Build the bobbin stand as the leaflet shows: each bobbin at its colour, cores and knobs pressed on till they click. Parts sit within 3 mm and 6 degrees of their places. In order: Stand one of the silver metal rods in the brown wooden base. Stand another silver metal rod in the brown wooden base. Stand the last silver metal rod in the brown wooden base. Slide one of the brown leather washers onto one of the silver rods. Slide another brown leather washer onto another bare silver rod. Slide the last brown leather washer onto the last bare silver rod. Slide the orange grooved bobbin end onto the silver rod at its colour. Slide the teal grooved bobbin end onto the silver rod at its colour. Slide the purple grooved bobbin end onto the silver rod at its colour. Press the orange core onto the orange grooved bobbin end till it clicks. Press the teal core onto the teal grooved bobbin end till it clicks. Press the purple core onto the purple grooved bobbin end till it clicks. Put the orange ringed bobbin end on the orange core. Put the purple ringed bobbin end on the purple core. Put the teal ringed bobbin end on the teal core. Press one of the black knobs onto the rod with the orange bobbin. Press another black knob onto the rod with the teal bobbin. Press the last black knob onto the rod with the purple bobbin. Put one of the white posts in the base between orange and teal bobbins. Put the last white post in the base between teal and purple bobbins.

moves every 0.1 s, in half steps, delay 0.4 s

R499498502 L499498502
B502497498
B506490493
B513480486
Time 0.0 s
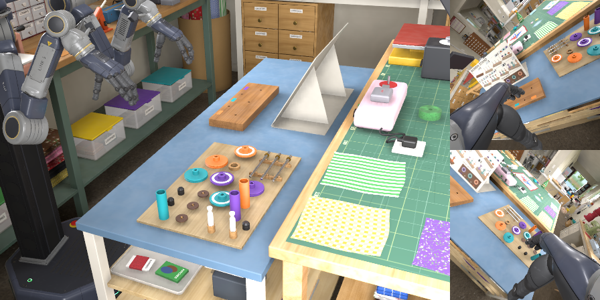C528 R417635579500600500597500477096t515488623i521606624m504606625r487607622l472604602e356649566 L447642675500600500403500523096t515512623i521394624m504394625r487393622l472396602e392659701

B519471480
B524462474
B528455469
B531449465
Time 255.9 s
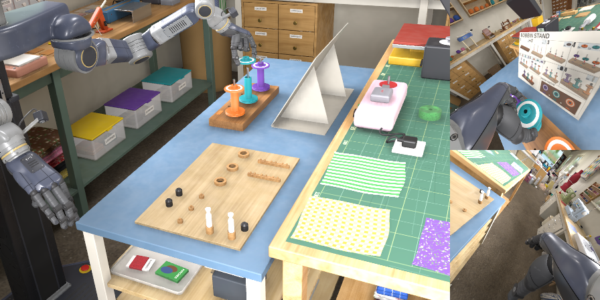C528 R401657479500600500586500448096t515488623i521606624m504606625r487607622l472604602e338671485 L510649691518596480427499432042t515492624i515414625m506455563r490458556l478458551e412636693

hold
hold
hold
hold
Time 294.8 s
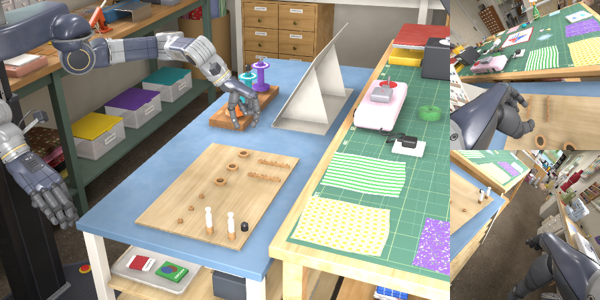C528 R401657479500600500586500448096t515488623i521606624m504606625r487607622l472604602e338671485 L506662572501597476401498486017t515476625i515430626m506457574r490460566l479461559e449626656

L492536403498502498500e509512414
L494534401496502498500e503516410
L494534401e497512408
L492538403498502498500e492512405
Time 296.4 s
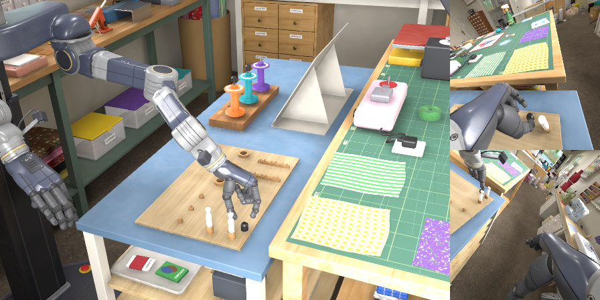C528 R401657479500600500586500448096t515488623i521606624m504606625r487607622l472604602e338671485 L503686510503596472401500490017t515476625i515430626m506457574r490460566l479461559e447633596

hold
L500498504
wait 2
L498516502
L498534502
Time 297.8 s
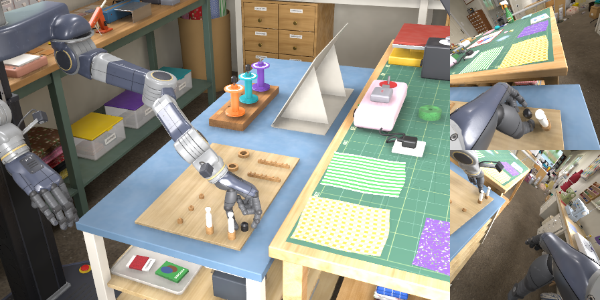C528 R401657479500600501586500448096t515488623i521606624m504606625r487607622l472604602e338671485 L503694510503596472401500490017t515476625i515430626m506457574r490460566l479461559e445637595

Lt500495500i501506500
Lt500495500i501506500
Lt500495500i501506500
Lt500495498i501506498
Lt500490496i501511496m500500497r500500497l500499498
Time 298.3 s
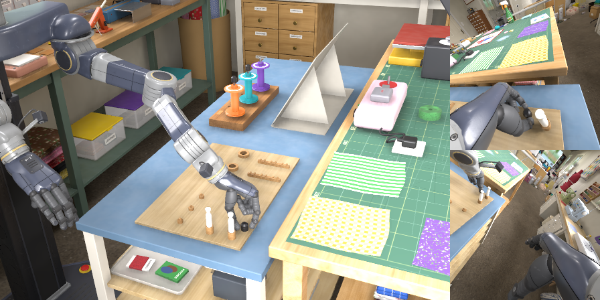C528 R401657479500600501586500448096t515488623i521606624m504606625r487607622l472604602e338671485 L503694510503596472401500490008t515470625i515437626m506457574r490460566l479461559e445637595

Lt501485495i502515494l500500497
Li502514495m500500497r500500497
L498496502t502484495m500500497r500500497l501500498
L498486502m500500497l501499498
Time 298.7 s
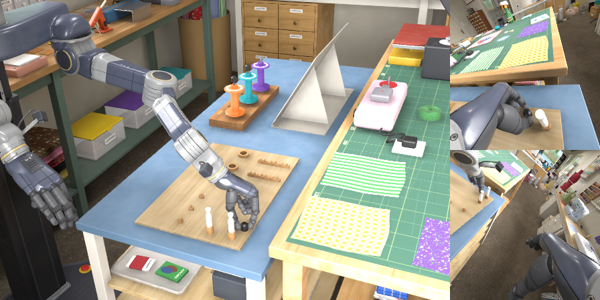C528 R401657479500600501586500448096t515488623i521606624m504606625r487607622l472604602e338671485 L503694510503596472401500490006t515469625i516440626m506456573r490460565l479461559e445637595

L498474502m500500497r500500497l501499498
L500464504
L500460504t501485495m500500497r500500497l500500498
L498460504e506476500
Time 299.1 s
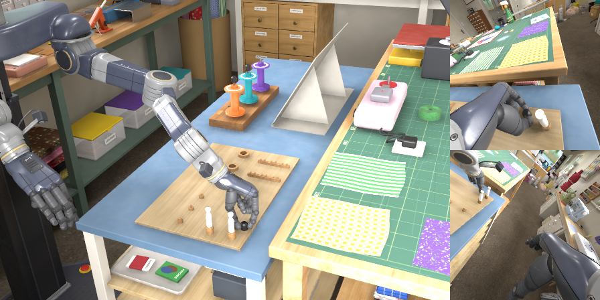C528 R401657479500600501586500448096t515488623i521606624m504606625r487607622l472604602e338671485 L503692510503596472401500490005t515468624i516440625m506456569r490460561l479460555e446636595

L498466502m500500497r499499498l500500498
L500480502
L498492502t502486496m500499498r499499499l500499499
hold
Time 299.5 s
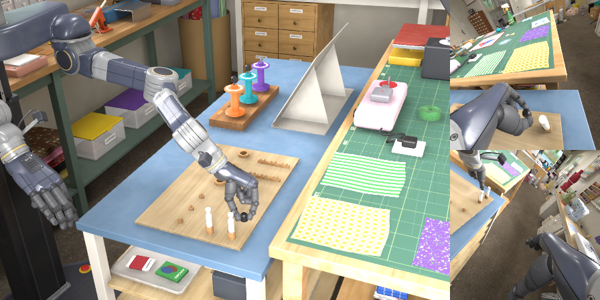C528 R401657479500600501586500448096t515488623i521606624m504606625r487607622l472604602e338671485 L503684510503596472401500490005t515468624i516440625m507456566r491460558l479460553e447632596

Lm500499498r500499499l500499499
L500498506
L501490524
L503482546500498500500r500499499
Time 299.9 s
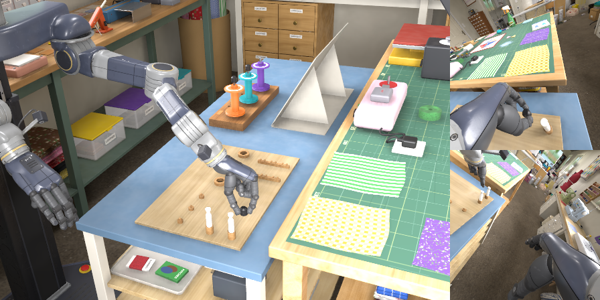C528 R401657479500600501586500448096t515488623i521606624m504606625r487607622l472604602e338671485 L503683510503596472401500490006t516468624i516440625m507455563r490459557l478459552e447631596

L506478572500494500500
L507476593500492500500
L508476603500490500500e521496591
L510476605500490502500e515492591
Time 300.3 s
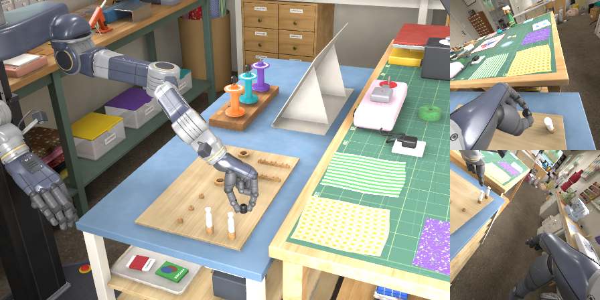C528 R401657479500600501586500448096t515488623i521606624m504606625r487607622l472604602e338671485 L504680516503596472401500489006t516468624i516440625m507455562r490458556l478459551e450631602

L510476607500492502500e509494591
L508476607500492502500e503494588
L508476605500490502500
L510476605500490500500
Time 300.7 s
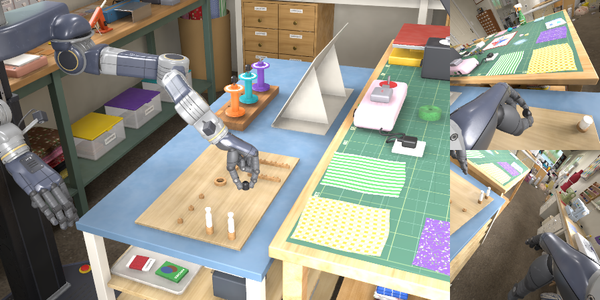C528 R401657479500600501586500448096t515488623i521606624m504606625r487607622l472604602e338671485 L506675538505596472402500481006t516468624i516440625m507455562r490458556l478459551e454630621

L510476605500492500500e485496581
L508476605500492502500e481490579
L508476603500490502500e478490575
L508476603502490500500
